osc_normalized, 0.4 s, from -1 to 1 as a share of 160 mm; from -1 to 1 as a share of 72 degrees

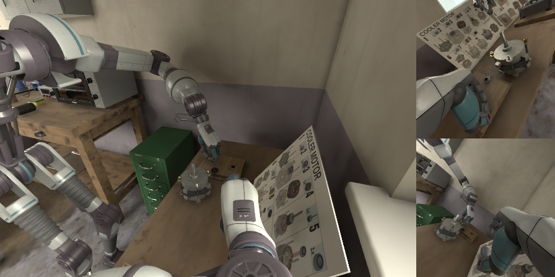R 771 -63 169, -9 56 -82, -14 81 57, 19, tips 24 31 133, 25 86 135, 8 54 93. L 601 294 24, -3 2 -100, -83 56 3, 0, tips 24 -45 133, 27 -69 136, 9 -55 80. Base. Camera 811 -359 535, -27 82 -51, 96 28 -4

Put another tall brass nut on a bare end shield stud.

[0.000, 0.000, 0.000, 0.000, 0.000, 0.000, 0.68, 0.000, 0.000, 0.000, 0.000, 0.000, 0.000, 0.000, 0.000, 0.000, -0.001, -0.003, 0.066, 0.000, 0.000, 0.000, 0.99, 0.000, 0.000, 0.000, 0.000, 0.000, 0.000, 0.000, 0.000, 0.000, 0.000, 0.000, 0.000]
